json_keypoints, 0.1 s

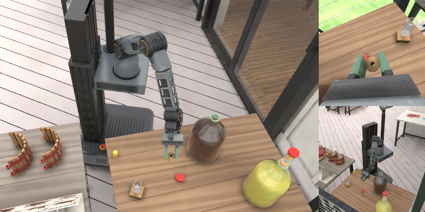R 345 -520 858, 6 -81 -58, -100 -8 0, 35. Base. Camera 231 -1204 2057, 2 63 -78, 99 7 9
{"arm": {"points": [337.7, -423.0, 927.9, 372.7, -518.0, 858.0, 318.2, -522.5, 858.2]}, "base": [0.0, 0.0, 0.000]}

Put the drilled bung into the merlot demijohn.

{"arm": {"points": [351.4, -387.8, 967.8, 375.7, -481.7, 896.4, 355.9, -484.7, 896.4]}, "base": [0.2, 0.0, 0.000]}
